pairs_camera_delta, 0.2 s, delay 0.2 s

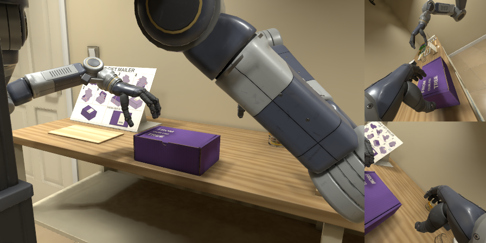R 158 -48 764, 2 80 60, 11 -60 79, 71, tips 15 6 125, 21 91 125, 4 92 125, -13 90 122, -27 89 109. L -127 -9 889, 35 93 8, -89 31 33, 74, tips 15 -2 124, 21 -91 126, 4 -91 125, -12 -92 122, -28 -93 107. Base. Camera 329, 2 -97 -23

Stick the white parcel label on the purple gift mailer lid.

R: position x=+96 y=+5 z=+34 rotation rx=+1.3 ry=+7.3 rz=+1.3 grip=-13 thumb thumb_x=+0 thumb_y=+5 thumb_z=+0 index index_x=+0 index_y=-8 index_z=+0 middle middle_x=+0 middle_y=-8 middle_z=+0 ring ring_x=+0 ring_y=-6 ring_z=+0 little little_x=-1 little_y=-5 little_z=+0 | L: position x=+0 y=-26 z=+22 rotation rx=+4.5 ry=+0.5 rz=+16.5 grip=+1 thumb thumb_x=+0 thumb_y=+0 thumb_z=+0 index index_x=+0 index_y=+0 index_z=+0 middle middle_x=+0 middle_y=-1 middle_z=-1 ring ring_x=+0 ring_y=-1 ring_z=+0 little little_x=+0 little_y=+0 little_z=+0 | base forward=+0 left=+0 turn_left=+0.0
